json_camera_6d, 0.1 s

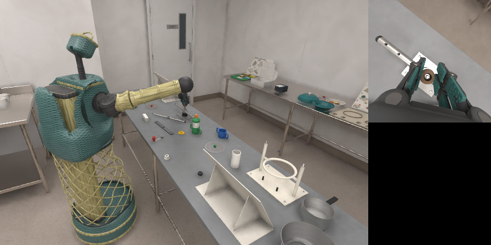R 14 -197 2100, 27 64 72, 77 31 -56, 29. Base. Camera 930, 1 -89 -46
{"arm": {"position": [0.014, -0.197, 2.100], "rotation": [0.580, -0.702, 0.414, 0.769, 0.305, -0.561], "gripper": 0.029}, "base": [0.000, 0.000, 0.000]}

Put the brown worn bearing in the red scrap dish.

{"arm": {"position": [0.014, -0.225, 2.085], "rotation": [0.581, -0.700, 0.415, 0.768, 0.303, -0.563], "gripper": 0.021}, "base": [0.000, 0.000, 0.000]}
